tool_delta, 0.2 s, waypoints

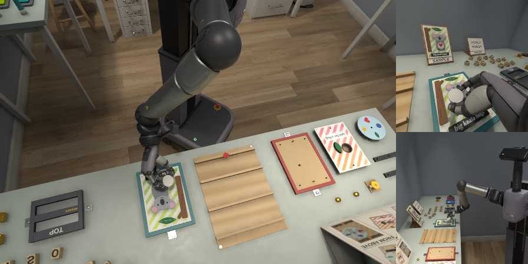R -59 667 199, 57 73 -38, -54 -1 -84, 19, tips 13 17 105, 13 61 106, 5 36 61, -8 34 54. Base. Camera 1526, 5 88 48, 100 -5 0

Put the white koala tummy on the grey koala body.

R483528501499499500498t500501500i500499500m500500500r500500500 B500500500
